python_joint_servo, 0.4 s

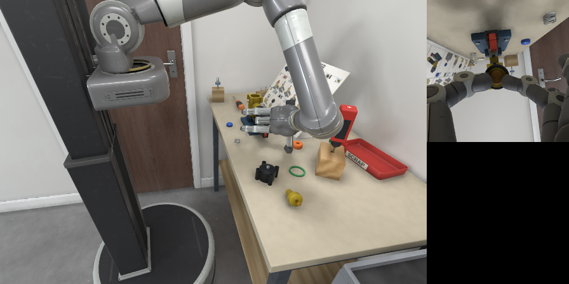R joints 4 70 -38 98 34 124 65, 515 -56 922, 3 88 -48, -98 12 17, 12, tips 0 -20 159, 30 95 176, 0 15 161, -30 94 176. Torso joints 861. Base. Camera 124 -681 1295, 22 81 -54, 96 -28 -1
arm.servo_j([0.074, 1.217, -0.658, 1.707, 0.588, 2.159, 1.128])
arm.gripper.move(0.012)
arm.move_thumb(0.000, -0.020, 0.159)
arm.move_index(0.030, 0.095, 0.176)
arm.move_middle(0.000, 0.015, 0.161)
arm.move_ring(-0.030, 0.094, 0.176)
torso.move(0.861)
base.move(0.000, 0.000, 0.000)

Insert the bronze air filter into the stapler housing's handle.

arm.servo_j([0.076, 1.217, -0.657, 1.706, 0.587, 2.159, 1.128])
arm.gripper.move(0.011)
arm.move_thumb(0.000, -0.021, 0.158)
